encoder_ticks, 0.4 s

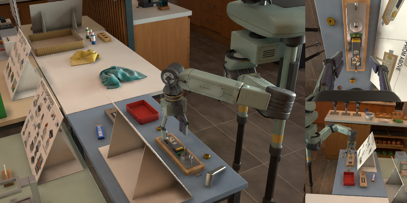R joints -84 99 74 126 73 97 36, 572 123 884, 0 0 -100, 99 16 0, 73. Torso joints 588. Base. Camera 951 1171 1621, -24 -85 -47, -95 29 -4
1089,3179,2888,3487,2876,3154,2459,73,588,0,0,2048

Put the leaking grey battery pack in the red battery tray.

1086,3159,2928,3503,2916,3131,2452,44,588,0,0,2048
